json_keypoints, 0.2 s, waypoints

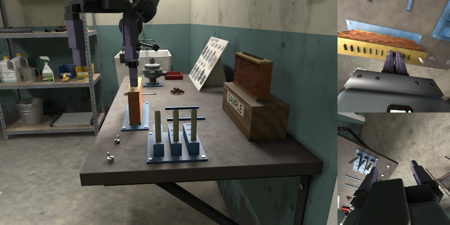R 463 2 315, 0 0 -100, 0 -100 0, 94. L 76 334 148, 0 0 -100, 77 -64 0, 9. Base. Camera 903 -254 374, -69 64 -33, 68 73 -2
{"right": {"points": [463.3, 1.5, 434.7, 463.3, 58.5, 314.7, 463.4, -55.5, 314.7]}, "left": {"points": [75.6, 334.1, 268.1, 86.6, 324.6, 148.1, 64.4, 342.9, 148.1]}, "base": [0.0, 0.0, 0.000]}

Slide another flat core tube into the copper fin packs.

{"right": {"points": [463.1, 1.5, 434.3, 463.1, 58.5, 314.3, 463.1, -55.5, 314.3]}, "left": {"points": [75.0, 334.6, 268.3, 85.2, 325.7, 148.3, 64.1, 343.2, 148.3]}, "base": [0.0, -0.1, 0.000]}
